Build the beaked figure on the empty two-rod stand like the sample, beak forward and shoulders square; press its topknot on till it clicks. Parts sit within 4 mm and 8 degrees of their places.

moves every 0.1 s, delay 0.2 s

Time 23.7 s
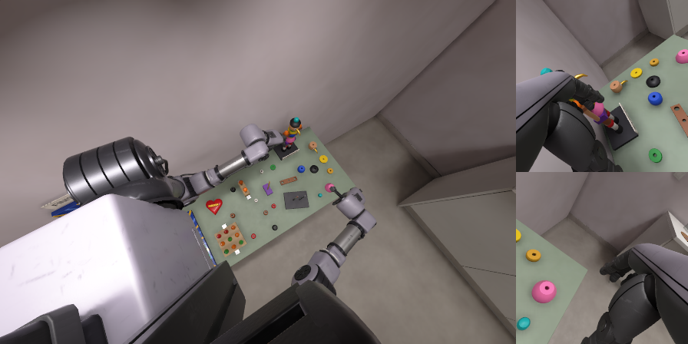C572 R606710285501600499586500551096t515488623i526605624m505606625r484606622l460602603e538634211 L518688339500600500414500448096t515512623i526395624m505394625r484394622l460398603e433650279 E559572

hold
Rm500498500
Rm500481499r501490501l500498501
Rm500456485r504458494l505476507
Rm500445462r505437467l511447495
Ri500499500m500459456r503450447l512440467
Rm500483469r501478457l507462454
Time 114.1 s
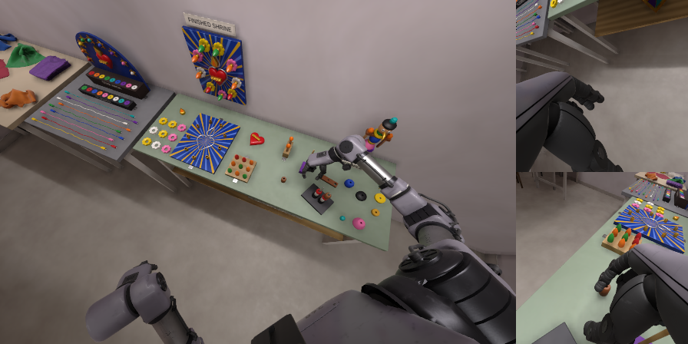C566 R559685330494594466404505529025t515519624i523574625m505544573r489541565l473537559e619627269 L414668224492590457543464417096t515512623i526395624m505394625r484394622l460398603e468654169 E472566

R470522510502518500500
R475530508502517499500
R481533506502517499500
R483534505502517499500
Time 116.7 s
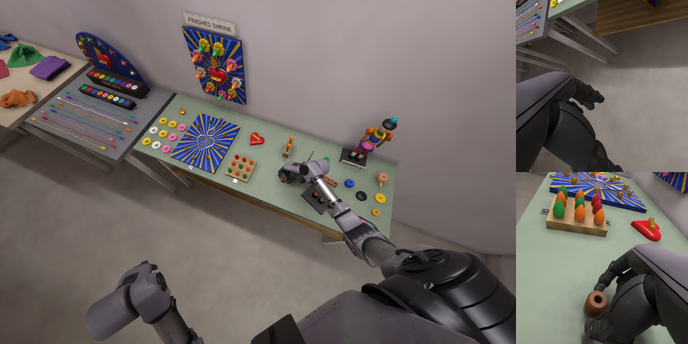C566 R535718339480595477432503573019t515522624i522570626m505543574r489540566l473537559e584650258 L414668224492590457543464417096t515512623i526395624m505394625r484394622l460398603e468654169 E472566

Rt500503500i499495500
Rt500503500i499495500
Rt500499500i500499500
Rt501505499i500495498
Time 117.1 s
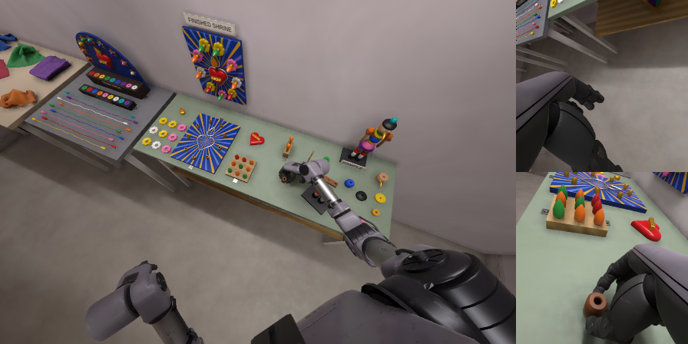C566 R535718339480595477432503573013t515525624i522564626m505543574r489540566l473537559e584650258 L414668224492590457543464417096t515512623i526395624m505394625r484394622l460398603e468654169 E472566

Rt501511497i499490496m500500497r500500497l500500498
Rt502515496i499487495
R500495500m500500497r500500497l500500497
R501486500500499500500m500500497r500500497
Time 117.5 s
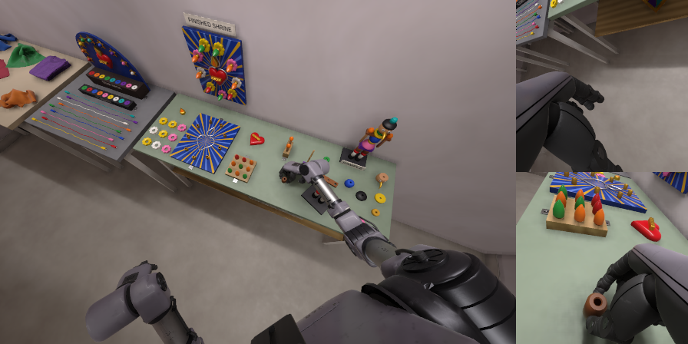C566 R535718339480595477432503573012t515526624i522562625m505543573r489540565l473538559e584650258 L414668224492590457543464417096t515512623i526395624m505394625r484394622l460398603e468654169 E472566

R507477497500494500500t502513497i499487496m500500497l500500498
R514469493500488500500m500500497r500500497l500500498
R519465490500484500500
R521465488500483500500t503513497m500500497r500501497l500501498
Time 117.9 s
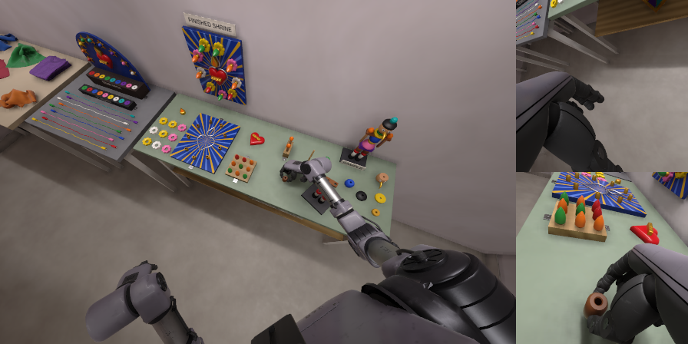C566 R536712338481595476429503571011t514527624i522562625m505544569r489540561l473538556e588649258 L414668224492590457543464417096t515512623i526395624m505394625r484394622l460398603e468654169 E472566

R523465487500483500500
R525467486499483500500m500500497r500501498l500501498
R526467486499482501500
R526468486499482501500
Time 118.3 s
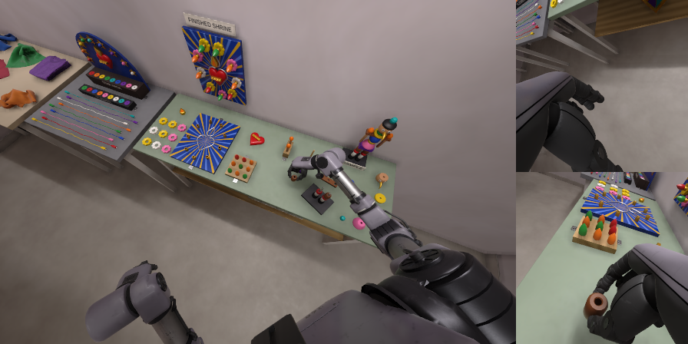C566 R545697333488596474415503552011t514527624i522562625m505544566r488541558l473538554e604642261 L414668224492590457543464417096t515512623i526395624m505394625r484394622l460398603e468654169 E472566

R528469484499482500500m500501499r500502499l500501499
R530473483499483500500
R532480482499483501500
R533490482499484501500
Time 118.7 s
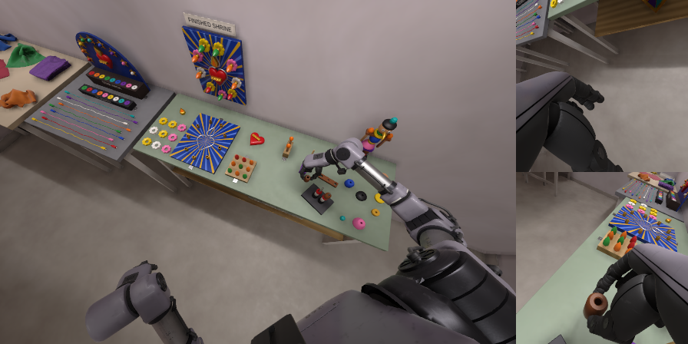C566 R557683327495596471404504527011t514527624i522562625m505544564r488542556l473539552e622625267 L414668224492590457543464417096t515512623i526395624m505394625r484394622l460398603e468654169 E472566

R528499484499486500500
R520507489499489500500
R510510494500493500500
hold
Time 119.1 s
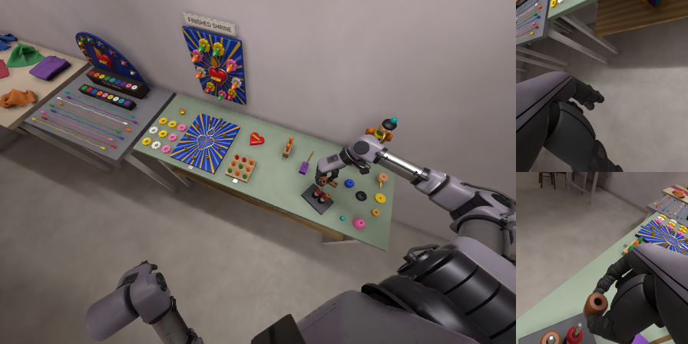C566 R571678319502595470400504504011t514527624i522562625m505544563r488543556l472540552e634604271 L414668224492590457543464417096t515512623i526395624m505394625r484394622l460398603e468654169 E472566

R501501500
hold
hold
R499502500
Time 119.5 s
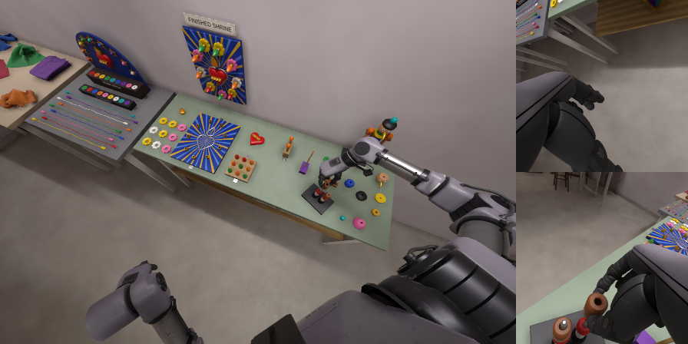C566 R574681318504595470400504497011t514527624i522562625m505544563r488543556l472540552e634606270 L414668224492590457543464417096t515512623i526395624m505394625r484394622l460398603e468654169 E472566

R499505500
R499506500
R500506500
R500507500
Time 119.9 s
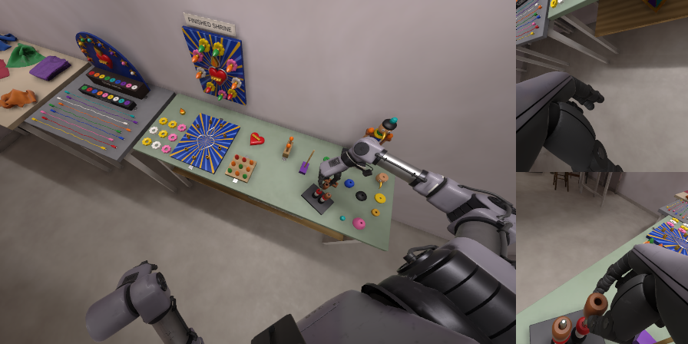C566 R573682318504595470400504498011t514527624i522562625m505544563r488543556l472540552e633608270 L414668224492590457543464417096t515512623i526395624m505394625r484394622l460398603e468654169 E472566

R500509500t504513497l500501499
R500514500
R500519500
R500522500
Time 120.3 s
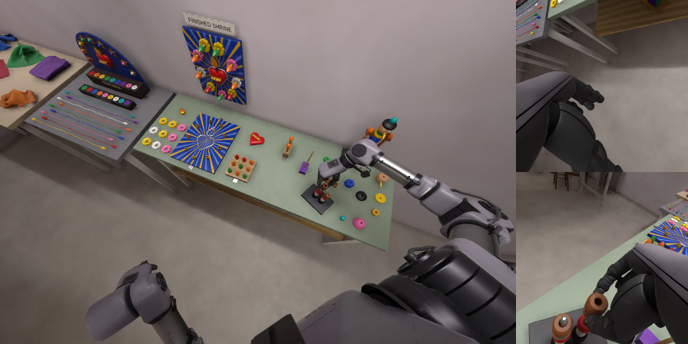C566 R573685318504595470400504498011t514527624i522562625m505544563r488543556l472540551e631612268 L414668224492590457543464417096t515512623i526395624m505394625r484394622l460398603e468654169 E472566

R500521500
R500513500
R500504500
hold
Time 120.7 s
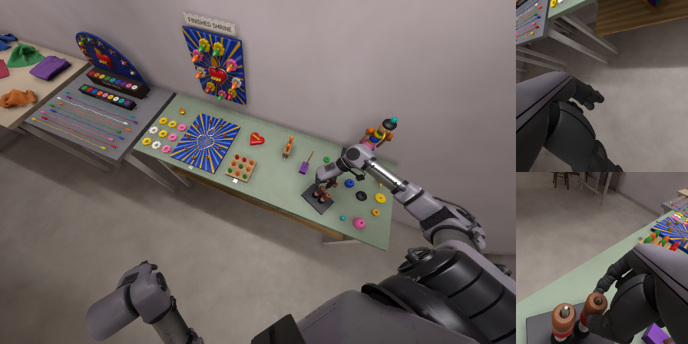C566 R573694318504595470400503498011t515527624i522562625m505544563r488543556l472541551e625622265 L414668224492590457543464417096t515512623i526395624m505394625r484394622l460398603e468654169 E472566

hold
R500501500t502510498i499490497
Rt501503499i500497499
R500501500t500499500i500501500
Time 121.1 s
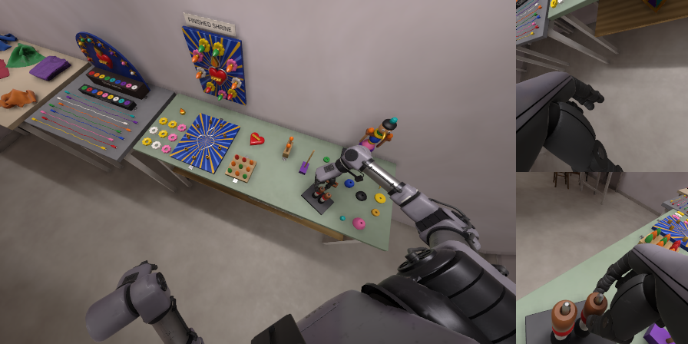C566 R573695318504595470400504498011t515527624i522562625m505544563r488543556l472541551e625623265 L414668224492590457543464417096t515512623i526395624m505394625r484394622l460398603e468654169 E472566

hold
Rt500499500i500501500
R500498500
R499489502t500497500i500503500
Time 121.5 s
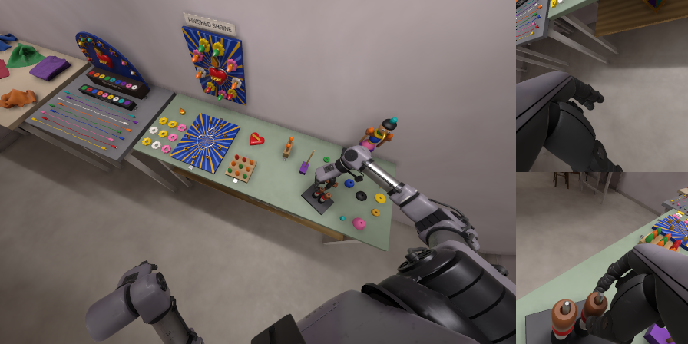C566 R573695318504595470400504498014t515525624i522564626m505544563r488543556l472541551e624624265 L414668224492590457543464417096t515512623i526395624m505394625r484394622l460398603e468654169 E472566

R498478506t500494500i501508500m500499503r500499503l500499502
R497468511499504500500t500491500i501511500m500500506r500499505l501498505
R494461516498509500500t500490500i501511500m500500506r500499505l501497505
R489460523497513501500t500494500m500500506r500499505l500498505
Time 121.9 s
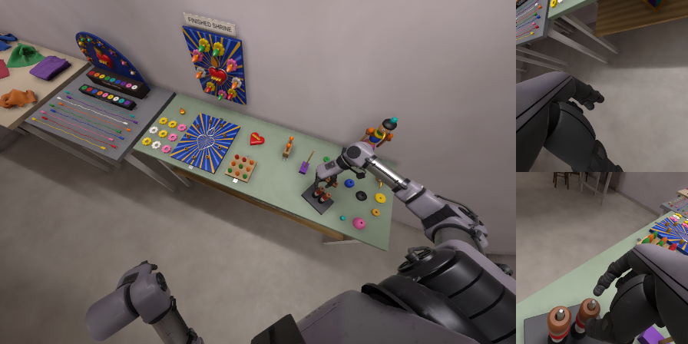C566 R573689319504595470400504498020t515521624i522569626m505544565r488542557l472540552e627620267 L414668224492590457543464417096t515512623i526395624m505394625r484394622l460398603e468654169 E472566

R483464529497516501500t500498500i500504500m500499505r500499505l500499504
R478472534497518501500r500499504l500500503
R476479538498518500500m500500502
R473487542498518501500
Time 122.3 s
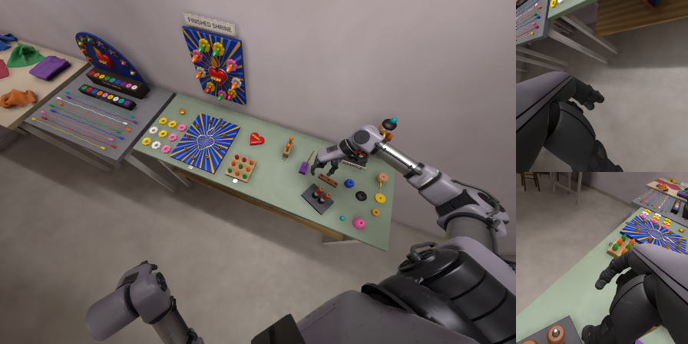C566 R567672330497594466402504519032t515514624i523578626m505543572r489541564l473537558e630610274 L414668224492590457543464417096t515512623i526395624m505394625r484394622l460398603e468654169 E472566

R472495543498518501500
R473506541498517501500m500500501
R473514541498517501500
R474519539498517501500
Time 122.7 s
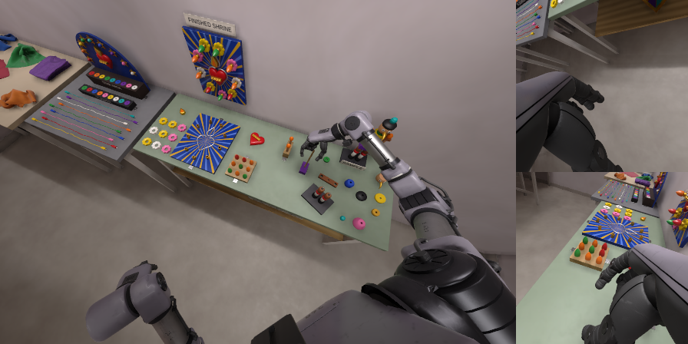C566 R555667348486593465411504545032t515514624i523578626m505543574r489540565l473537559e616623280 L414668224492590457543464417096t515512623i526395624m505394625r484394622l460398603e468654169 E472566

R477522535498516500500
R482520527499513500500
R488515518500509500500
R495510510500505500500
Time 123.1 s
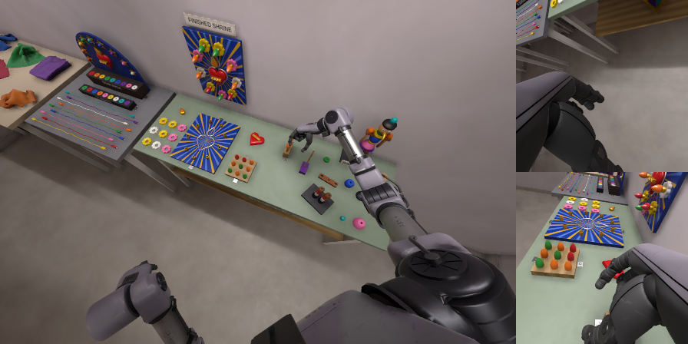C566 R544675364476591465424505565032t515514624i523578626m505543574r489540565l473537559e595632287 L414668224492590457543464417096t515512623i526395624m505394625r484394622l460398603e468654169 E472566

hold
R500501500
hold
hold
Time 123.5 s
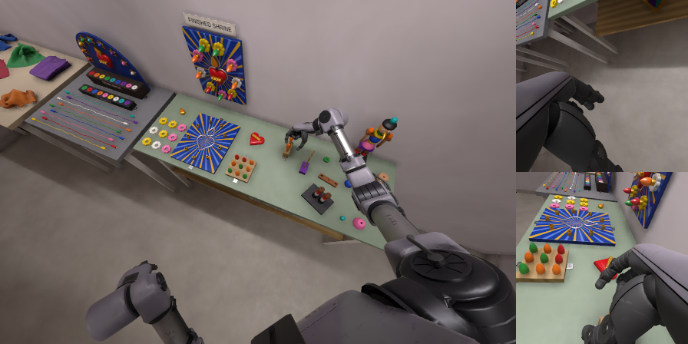C566 R541678368474591467428505569032t515514624i523578626m505543574r489540565l473537559e588634289 L414668224492590457543464417096t515512623i526395624m505394625r484394622l460398603e468654169 E472566

R500495500e500496499 L500495500e500495500
R500486500e500487499 L500486500e500486500
R500479500e501480499 L500479501e500480501
R500477500e501479499 L500477500e500479501
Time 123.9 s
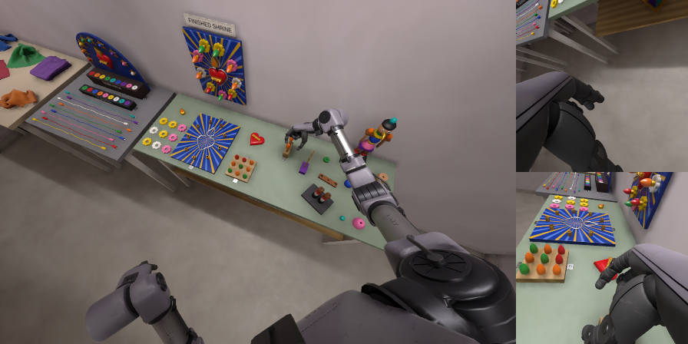C566 R541677368474591467428505569032t515514624i523578626m505543574r489540566l473537559e588634289 L414666224492590457543464417096t515512623i526395624m505394625r484394622l460398603e468654169 E472566

R500480500e500481499 L500480500e500480500
R500485500e499483499 L500485500e501481498
R500493500e499490499 L500493500e501489498
hold
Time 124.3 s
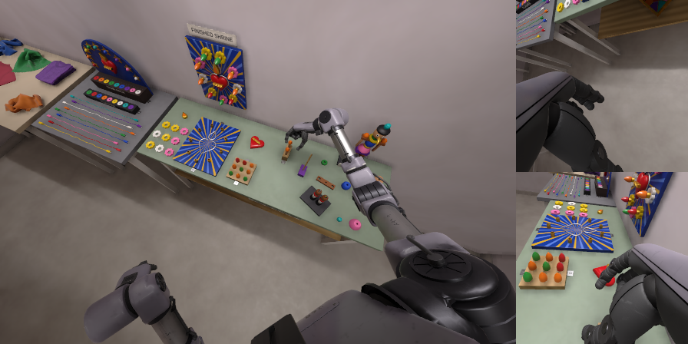C566 R543676361474591467428505570032t515514624i523578626m505543574r489540565l473537559e590633282 L415665217492590457543464417096t515512623i526395624m505394625r484394622l460398603e469654163 E472566

hold
hold
hold
hold
B498497503
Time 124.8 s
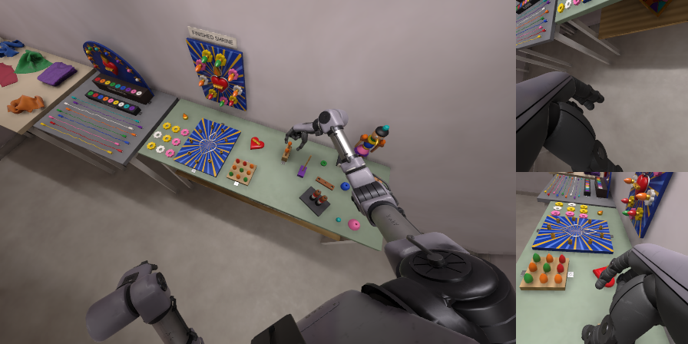C566 R543677366474591467429505570032t515514624i523578626m505543574r489540565l473537559e589633286 L414666223492590457542464417096t515512623i526395624m505394625r484394622l460398603e467653168 E472566

B493491509
B487483515
B482476521
B477470527
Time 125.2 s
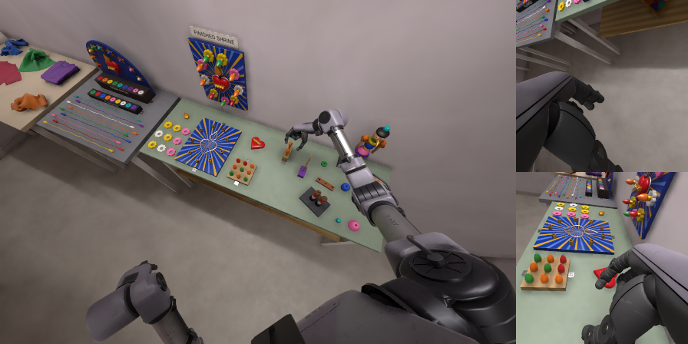C566 R544678365474591467429505570032t515514624i523578626m505543574r489540565l473537559e590634285 L416667221492590457542464417096t515512623i526395624m505394625r484394622l460398603e468654167 E472566

B473465533
B470459538
B467454542
B464451545
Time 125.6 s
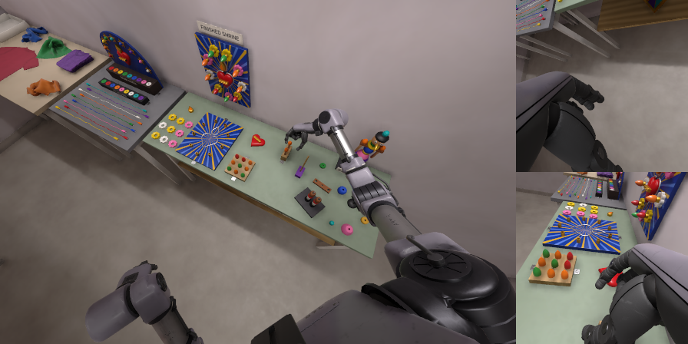C566 R545677370474591466427505569032t515514624i523578626m505543574r489540565l473537559e591633291 L419666225493590457544464418096t515512623i526395624m505394625r484394622l460398603e470653172 E472566

B461447548
B461446549
B460443552
B460444552
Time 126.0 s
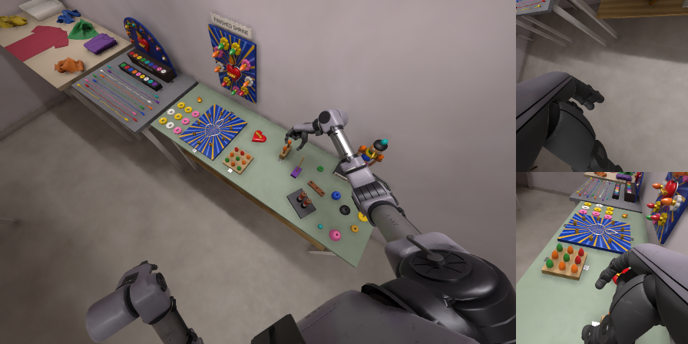C566 R545678366474591467428505569032t515514624i523578626m505543574r489540566l473537559e590633286 L418667222492590457543464417096t515512623i526395624m505394625r484394622l460398603e468654169 E472566

B460444551
B460445550
B462448548
B463450546
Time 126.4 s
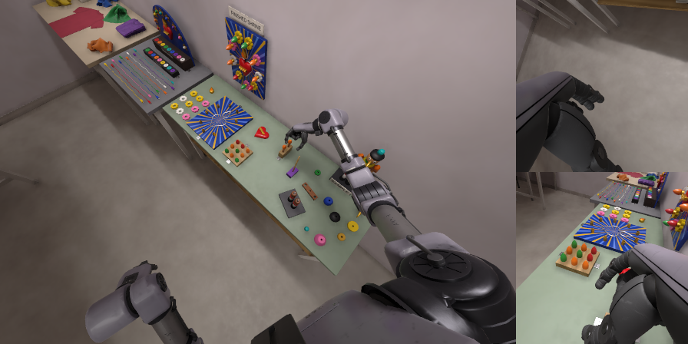C566 R541680368474591466428505569032t515514624i523578626m505543574r489540566l473537559e586636289 L414669223493590457544464418096t515512623i526395624m505394625r484394622l460398603e465656170 E472566

B466454542
B469458539
B473464534
B478470527
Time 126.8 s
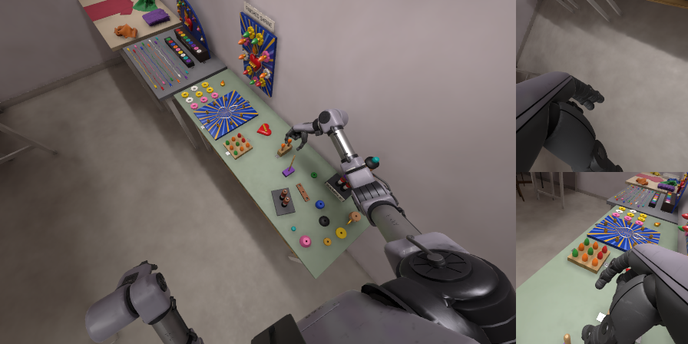C566 R541673368475591466427505568032t515514624i523578626m505543574r489540566l473537559e588629290 L416662222493590457544464418096t515512623i526395624m505394625r484394622l460398603e468649170 E472566

B482476522
B486482517
B491489511
hold
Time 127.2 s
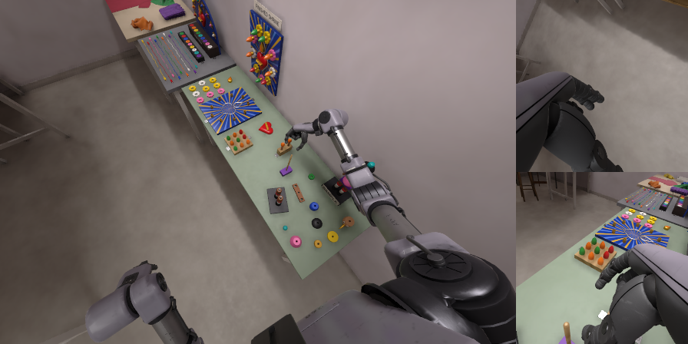C566 R544675366474591467428505569032t515514624i523578626m505543574r489540565l473537559e590631287 L417665222492590457543464417096t515512623i526395624m505394625r484394622l460398603e470651168 E472566

hold
hold
hold
hold
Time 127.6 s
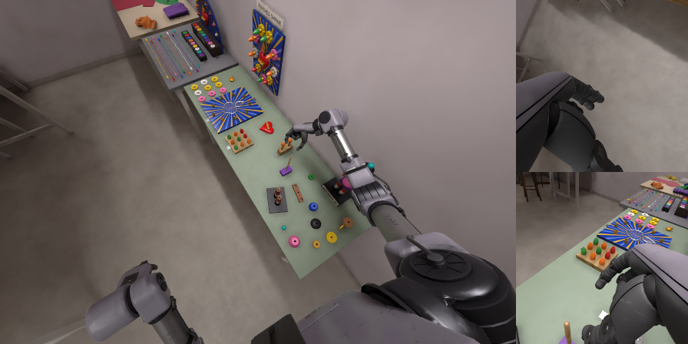C566 R543675367474591467428505569032t515514624i523578626m505543574r489540566l473537559e590631287 L415664223492590457543464417096t515512623i526395624m505394625r484394622l460398603e470651168 E472566

R502510498500504500500
R504522496500508500500
R506535493500511500500
R507544492500513500500
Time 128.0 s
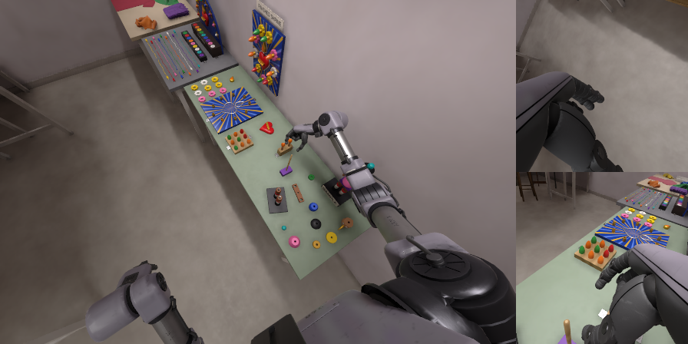C566 R543681365473591468431505572032t515514624i523578626m505543574r489540566l473537559e589634285 L415667221492590457543464417096t515512623i526395624m505394625r484394622l460398603e469654167 E472566

R507549490500514500500
R507552489500515500500
R505550489501514499500
R503547489501514499500
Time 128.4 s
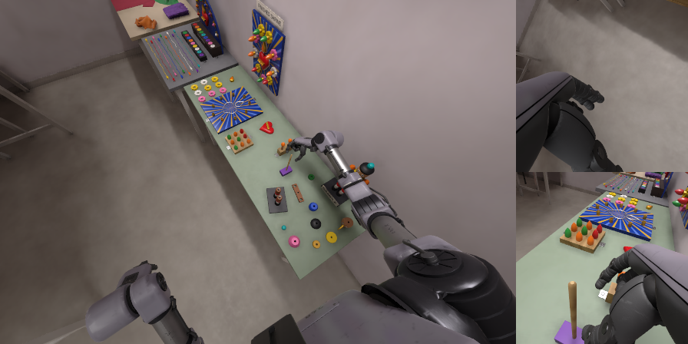C566 R546698362467590473446505584032t515514624i523578626m505543574r489540566l473537559e591637278 L416665222492590457543464417096t515512623i526395624m505394625r484394622l460398603e470651168 E472566

R500535491500511500500
R498524492500508500500
R498512496
hold
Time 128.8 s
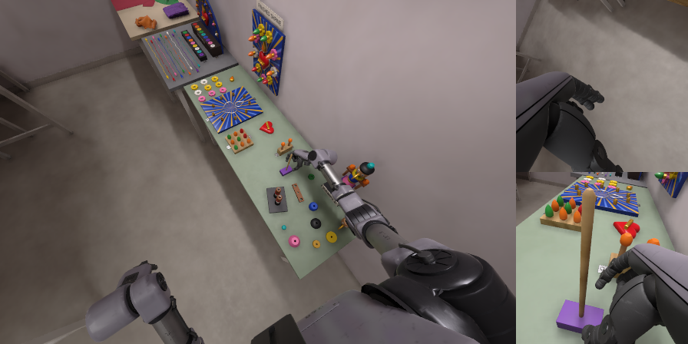C566 R547715358462590480463505593032t515514624i523578626m505543574r489540566l473537559e587642271 L416665222492590457543464417096t515512623i526395624m505394625r484394622l460398603e470651168 E472566

hold
hold
R493505498500501500500
R488510497
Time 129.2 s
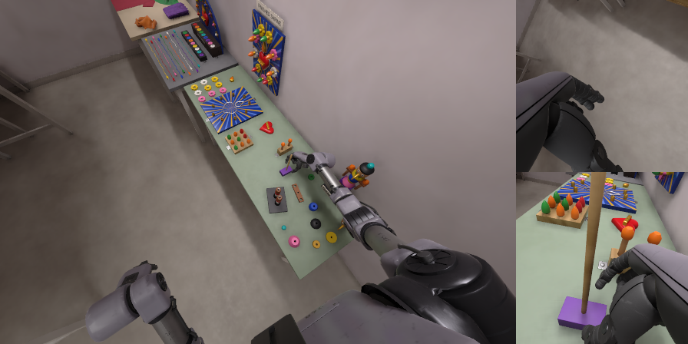C566 R547717358462591481465505593032t515514624i523578626m505543574r489540566l473537559e586643270 L416665222492590457543464417096t515512623i526395624m505394625r484394622l460398603e470651168 E472566

R490515497500501500500
R496517499
R500518500
R500517500
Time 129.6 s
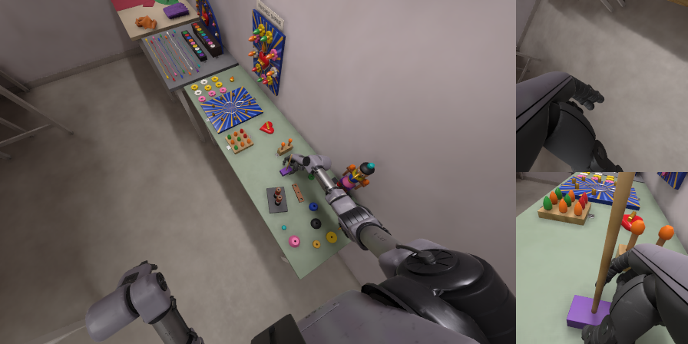C566 R543723357462591481466505594032t515514624i523578626m505543574r489540566l473537559e582644270 L416665222492590457543464417096t515512623i526395624m505394625r484394622l460398603e470651168 E472566

R500510500
hold
hold
hold
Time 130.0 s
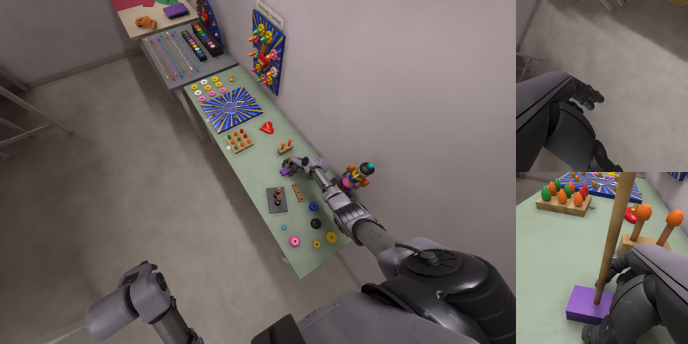C566 R543728356462591481466505594032t515514624i523578626m505543574r489540566l473537559e578643273 L416665222492590457543464417096t515512623i526395624m505394625r484394622l460398603e470651168 E472566

Rt500502500i500498500
Rt500505501i500495500
Rt500505500
Rt500504500i500495500
Rt500504500i500495500
